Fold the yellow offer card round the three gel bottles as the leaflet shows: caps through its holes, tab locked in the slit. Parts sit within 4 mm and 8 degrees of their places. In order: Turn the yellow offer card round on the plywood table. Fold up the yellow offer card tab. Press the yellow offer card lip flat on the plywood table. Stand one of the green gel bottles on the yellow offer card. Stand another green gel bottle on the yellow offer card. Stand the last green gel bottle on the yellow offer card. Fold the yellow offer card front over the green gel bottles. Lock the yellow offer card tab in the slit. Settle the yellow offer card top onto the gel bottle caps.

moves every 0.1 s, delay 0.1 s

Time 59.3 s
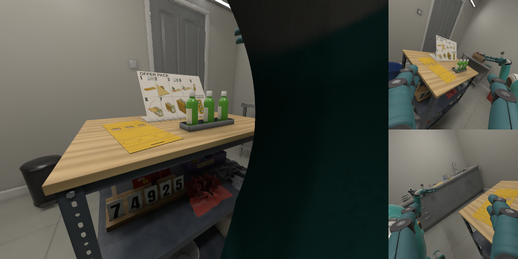C515 R530458331402507482486535592126t500425646i512574647m488574647e592523310 L425470257529507595590465475126t500575645i512426647m488426647e413527158 E444515

hold
B499498496
B497494485
B494489471
B490483457
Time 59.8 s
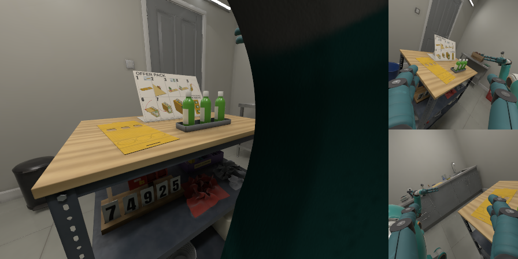C515 R534458332401507485488535593126t500425646i512574647m488574647e596523309 L428470260532507595590465473126t500575645i512426647m488426647e413528162 E444515

B487478445
B485475435
B484473429
B483473427
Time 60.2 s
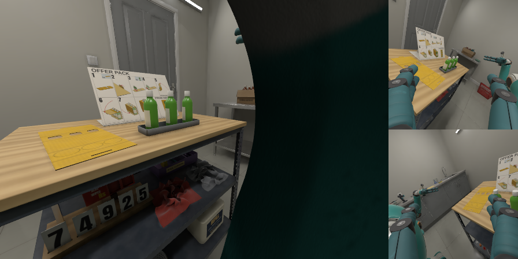C516 R542454330401507488491535593126t500425646i512574647m488574647e603518306 L433466262535507594589465470126t500575645i512426647m488426647e415523164 E444515

B483473427
B484474431
B486476437
B488480447
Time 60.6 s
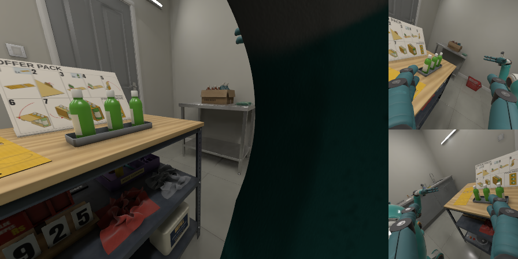C516 R540459330401507487490535593126t500425646i512574647m488574647e601523305 L432471260534507594589465470126t500575645i512426647m488426647e414528163 E444515

B491484459
B494489472
B497495487
hold
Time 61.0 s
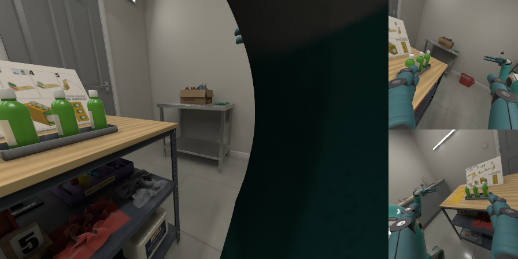C516 R533460327402507483486535592126t500425646i512574647m488574647e595524306 L428471253529507595590465475126t500575645i512426647m488426647e415529154 E444515

hold
hold
hold
hold
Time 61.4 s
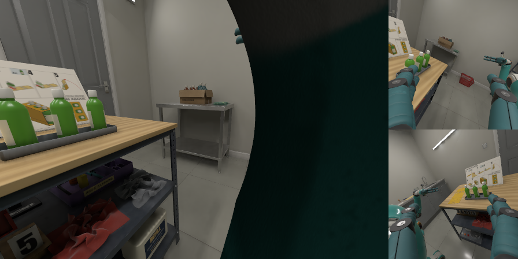C516 R532460327402507482485535592126t500425646i512574647m488574647e594524306 L428472252529507596590465475126t500575645i512426647m488426647e416529154 E444515

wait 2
E513500
E539500
E573500
E605499
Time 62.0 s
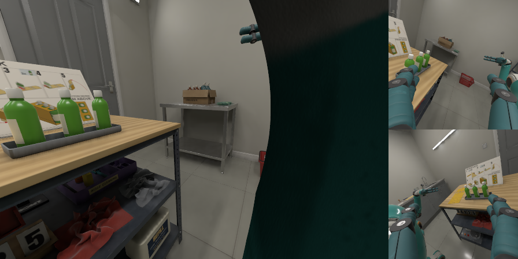C515 R532458326401507486489535593126t500425646i512574647m488574647e593522302 L424469255533507594589465472126t500575645i512426647m488426647e408527157 E448515

E628499
E637499
E630499
E609500
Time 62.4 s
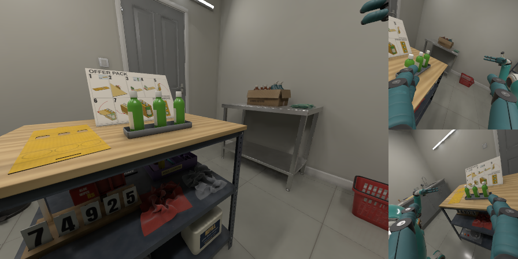C515 R570458297404507529529535589126t500425646i512574647m488574647e616522250 L443470278569507572569465437126t500575645i512426647m488426647e387527196 E479515

E576500
hold
hold
hold
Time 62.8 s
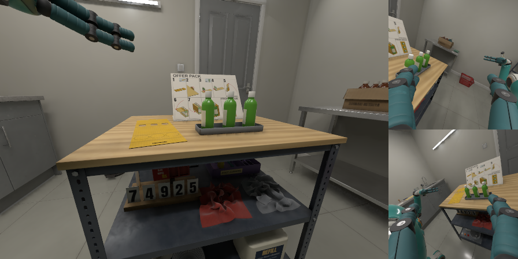C515 R596458265426507567565535568126t500425646i512574647m488574647e618522203 L473470303593507535535465413126t500575645i512426647m488426647e388527253 E497515

hold
hold
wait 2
R489505507501496498500t500508500i500492500m500492500 L500503503498497503500
R476510514501492496500t500507502i500498501m500498501 L499507506495494507500
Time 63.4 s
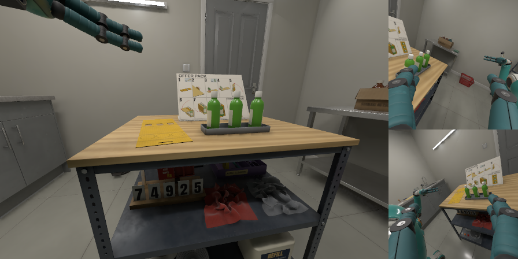C515 R598458260429507570568535565126t500425646i512573647m488573647e617523198 L477470303595507531531465412126t500575645i512426647m488426647e389526257 E498515

R466514521501489494500t500513504i500490503m500490503 L499510509492492510500
R459517525502486493500t500502499i500497499m500497499 L500512511491490511500
R456518526502485492500i500498499m500498499 L500512511491489512500e481467513
R456518526502485492500t500497497i500501498m500501498 L500512511490489513500e473452512
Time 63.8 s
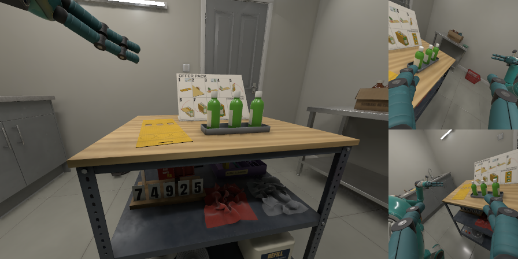C515 R583465269418512557558528577112t500435647i512565648m488565648e618526208 L477475307588525541548461421126t500575645i512426647m488426647e382516262 E498515

R456518526502485492500t500501499i500498499m500498499 L499512512490489513500e478451514
R455518526502485492500t500508502i500493501m500493501 L499513512490489512500e491461518
R455518526503486492500t500522503i500483503m500483503e506496532 L500513512490489512500
R454518524504486492500t500504501i500497501m500497501e506494534 L500513512490489512500
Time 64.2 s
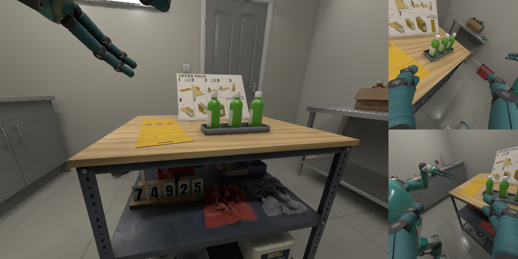C515 R563473279410521537541519589106t500438647i512561647m488561647e620526222 L477481313574547548567461436126t500575645i512426647m488426647e377498270 E498515

R454519522505486492500t500509500i500493500m500493500e504493536 L500513512491489512500
R453520520506487491500t500488498i500508498m500508498e502492539 L500514512491489513500
R452520518507487491500t500490498 L500514513490489512500
R451520516508487491500t500490498 L501515514490489512500
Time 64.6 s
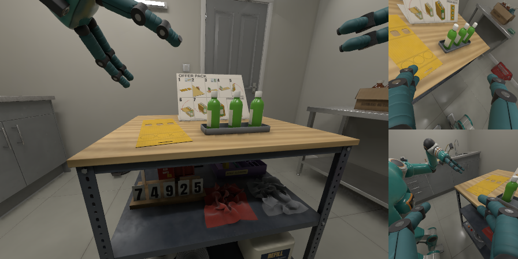C515 R543481288407531520523508597098t500442647i512558648m488558648e621523239 L476488318555566551583468454126t500575645i512426647m488426647e383488281 E498515

R451520513509488492500 L501516514491488512500
R450520510510489491500 L500517515491487511500
R450520507512489491500 L500518516491487511500
R451520504513490492500 L501520517491487511500e523489519
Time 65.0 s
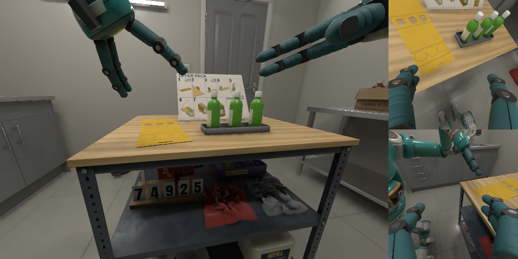C515 R522490292409541507505493600109t500436646i512562647m488562647e616519258 L476495324533581549594478474126t500575645i512426647m488426647e393484291 E498515

R452521501514490493500 L501522518492486510500e517483515
R452520498515491493500 L500524519493485509500e516481513
R453520497515491493500 L500527522494484508500e517487512
R453520497515491493500e461504533 L500530524495483507500e519492512
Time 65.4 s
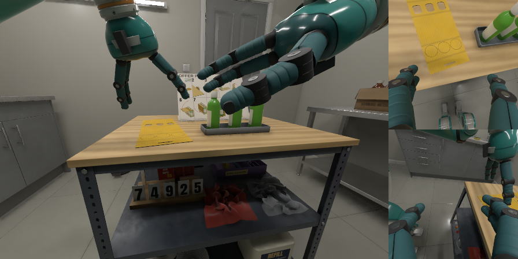C515 R502500292413549503488473596110t500436646i512562647m488562647e605519274 L476505332510589544599491496126t500575645i512426647m488426647e401477297 E498515

R455519498515492493500e459504530 L500531524496483506500e520499511
R458518497514492493500e461502526 L500529523497484505500
R467514498511494495500 L500523518498487504500
R477509498508496497500 L500516512499492503500
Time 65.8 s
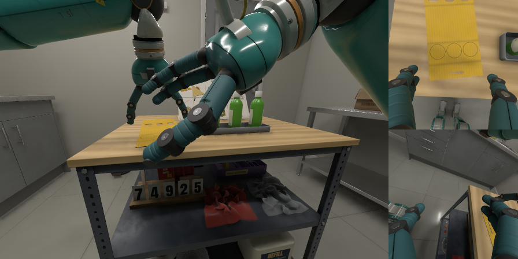C515 R483508291418557503473456586110t500436646i512562647m488562647e589520284 L475518342492592538598500521126t500575645i512426647m488426647e410478301 E498515

R488505499504498498500 L500508506500496502500
hold
hold
hold
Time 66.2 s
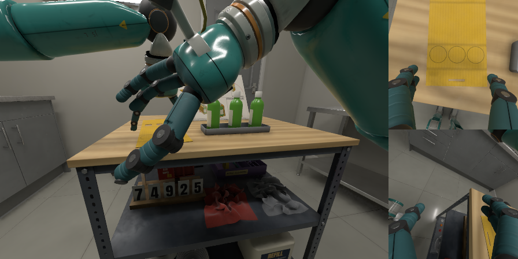C515 R479510291419559504470452582110t500436646i512562647m488562647e586520286 L475521345487592537596502526126t500575645i512426647m488426647e412479301 E498515

L503511499500501500500
L506522498500502500500
L506524498
L503519498500501500500
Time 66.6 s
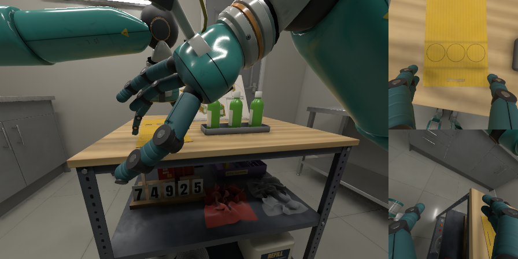C515 R479510291419559504470452583110t500436646i512562647m488562647e586520286 L477527344488592538597502525126t500575645i512426647m488426647e412483301 E498515

L501514499
L500511500500499499500
L498506505499494499500
L497503509497488499500
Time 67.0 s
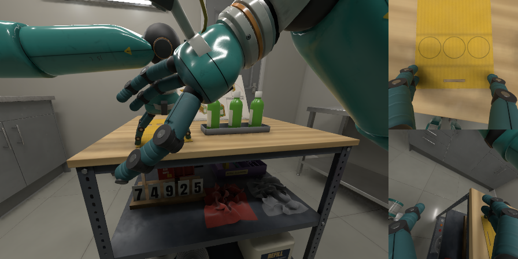C515 R479510291419559504470452583110t500436646i512562647m488562647e586520286 L477532344488592538597502526126t500575645i512426647m488425646e413485301 E498515

L495503511496485498500
L495503511496485497500m500502501
L494503510496484497500
L494503510496484497500
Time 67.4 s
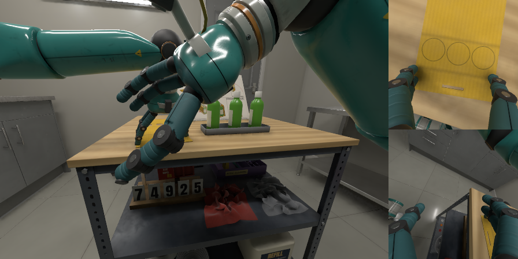C515 R478510291419559503469452582110t500436646i512562647m488562647e584520288 L473532349483594529589502546126t500576645i512426647m488424646e415485302 E498515

L495503510496485496500t500498501m500504502
L495503510496485496500m500505502
L495503509496485496500e505496502
L495503508496486496500m500507503e502492502
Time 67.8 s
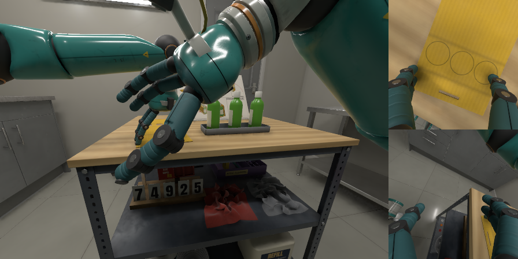C515 R478510291419559503469452582110t500436646i512562647m488562647e584520288 L471532353482597519576501564126t500576645i512426647m488423645e418484303 E498515

L496502506498490497500t500497501m500507503e500494501
Lm500508503
Lt500497501
Lt500497501m500509503
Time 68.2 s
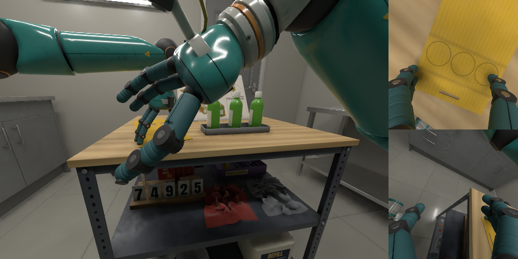C515 R479510291419559504470452583110t500436646i512562647m488562647e586520286 L472532354483598515570501572126t500575645i512426647m488424646e420483304 E498515

L500502500
L501496499501502500500m500509503
L503491497502505501500m500510503
L505491494503510502500t500499501m500507503
L506495492504514503500t500501500m500498500
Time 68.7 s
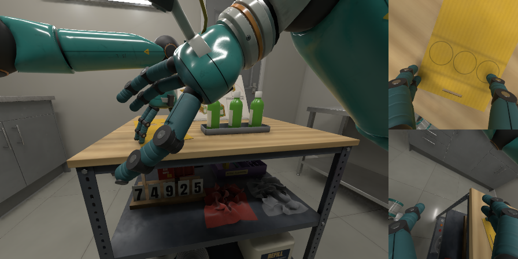C515 R479510291419559504470452583110t500436646i512562647m488562647e586520286 L473530353483597517573501568126t500573646i512426647m488432648e419481303 E498515

L507498490504516504500t500502499m500494498
L507499490504517504500
L506500491504515503500
L505502492503513503500
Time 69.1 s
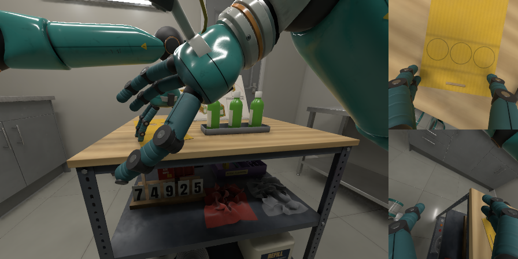C515 R479510291419559504470452583110t500436646i512562647m488562647e586520286 L476529349483595527587501549126t500575645i512426647m488427647e417481303 E498515

L504505494502510502500m500499500
L503508497501506501500
L501510499
L500509500500499500500
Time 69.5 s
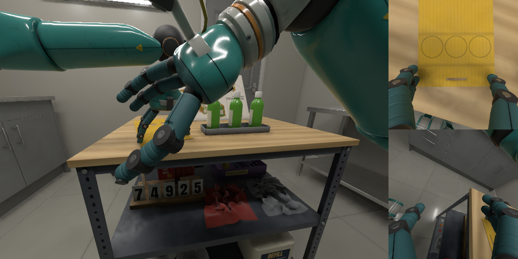C515 R479510291419559504470452583110t500436646i512562647m488562647e586520286 L477532347485594532593502538126t500575645i512426647m488426647e416482302 E498515

L500506501498492499500
L499506501495485497500
L499506502494482496500
L499506503494481496500t500499501m500503501
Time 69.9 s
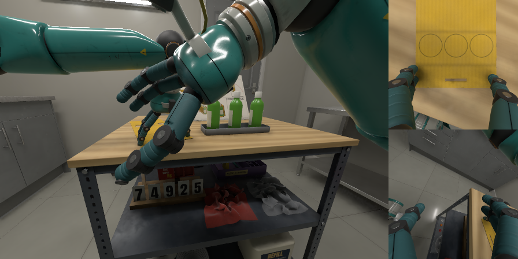C515 R478510291419559503469452582110t500436646i512562647m488562647e584520288 L475533348483595526586502551126t500576645i512426647m488424646e417483303 E498515

L498506504495481495500
L497506505495481494500t500498501
L497506505495481494500t500498501m500505502
L497505505495482495500
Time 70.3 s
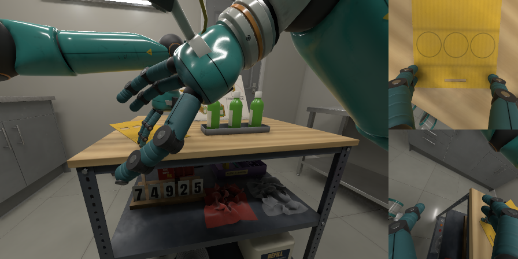C515 R478510291419559503469452582110t500436646i512562647m488562647e584520288 L474533350485598514571501571126t500576645i512426647m488423645e419484304 E498515

L498505504497488497500t500498501m500507503
R500500501
Lt500497501m500507503
Lm500508503
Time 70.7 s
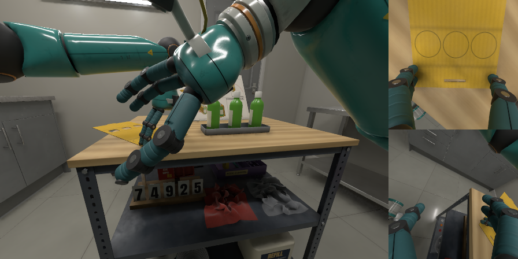C515 R478510291419559503469452582110t500436646i512562647m488562647e584520288 L474533351487599509561501579126t500576645i512426647m488423645e420484304 E498515

L499505500499497499500
L497506503498491497500m500509503
L496506506497485495500m500509504
L495506508497481494500t500497502m500510504
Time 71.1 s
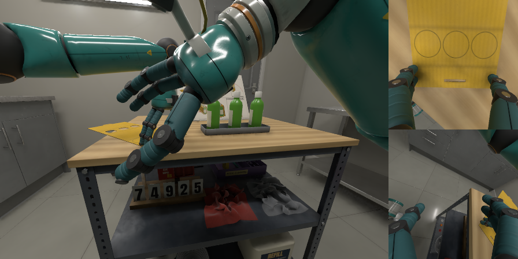C515 R478510291419559503469452582110t500436646i512562647m488562647e584520288 L473533352490599506552500585126t500576645i512426647m488424645e420484304 E498515

L494506508497481493500
L494506509498480493500t500497502m500511504
L494506509498480493500t500496501
L494506510498481493500m500511504
